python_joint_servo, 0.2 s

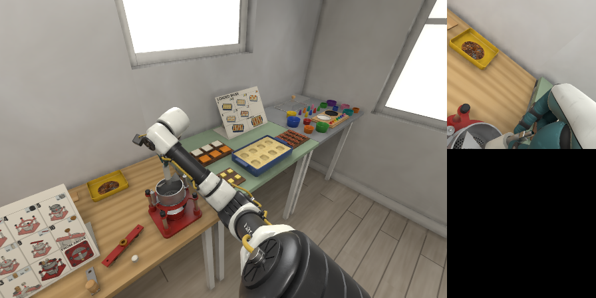R joints 31 38 101 27 -95 21, 523 -456 305, 1 -1 -100, 95 -32 1, 0, tips 15 36 124, 16 58 125, 6 45 62, -10 43 56, -22 42 51. Torso joints 445. Base. Camera 38 -82 746, 43 -71 -56, -86 -52 0
arm.servo_j([0.548, 0.670, 1.759, 0.465, -1.659, 0.358])
arm.gripper.move(0.000)
arm.move_thumb(0.015, 0.036, 0.124)
arm.move_index(0.016, 0.058, 0.125)
arm.move_middle(0.006, 0.045, 0.062)
arm.move_ring(-0.010, 0.043, 0.056)
arm.move_little(-0.022, 0.042, 0.051)
torso.move(0.445)
base.move(0.000, 0.000, 0.000)

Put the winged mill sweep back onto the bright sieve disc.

arm.servo_j([0.476, 0.648, 1.761, 0.410, -1.588, 0.362])
arm.move_thumb(0.016, 0.049, 0.119)
arm.move_index(0.018, 0.044, 0.120)
arm.move_ring(-0.010, 0.043, 0.055)
